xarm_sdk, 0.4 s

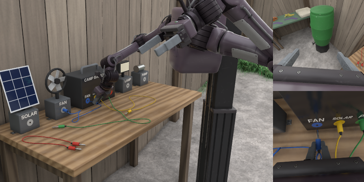R 504 -292 55, 42 -36 -83, -65 -76 0, 14. L 309 507 496, 82 28 -50, 25 -96 -14, 110. Base. Camera 422 1296 635, -9 -95 -31, -100 9 2
right.set_servo_cartesian([503.6, -292.1, 54.7, -180.0, -33.8, -40.5])
right.set_gripper_position(109)
left.set_servo_cartesian([308.6, 507.1, 496.2, -164.8, -58.9, 1.4])
left.set_gripper_position(850)
base.move(0.0, 0.0, 0.0)

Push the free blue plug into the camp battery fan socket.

right.set_servo_cartesian([518.4, -303.6, 55.9, -179.8, -34.6, -41.1])
right.set_gripper_position(0)
left.set_servo_cartesian([308.7, 507.7, 495.9, -164.7, -58.9, 1.4])
base.move(-0.1, 0.1, 0.0)
